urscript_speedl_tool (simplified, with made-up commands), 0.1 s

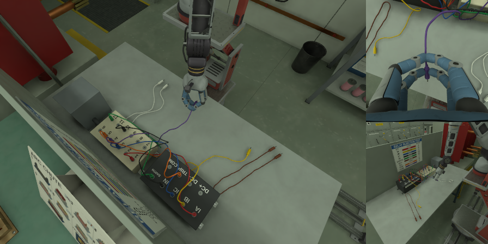R 51 664 415, -1 93 -38, -93 13 35, 0, tips 19 -6 142, 18 3 142, -18 10 144, -18 -11 144. Base. Camera 830, 1 89 45, 100 -1 0

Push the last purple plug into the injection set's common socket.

speedl(in_tool([0.188, -0.028, -0.010, 0.23, 0.66, -0.16]), a=5)
rq_move(255)
set_thumb([0.000, 0.000, 0.000])
set_index([0.000, 0.000, 0.000])
set_middle([0.000, 0.000, 0.000])
set_ring([0.000, 0.000, 0.000])
set_base([0.000, 0.000, 0.00])
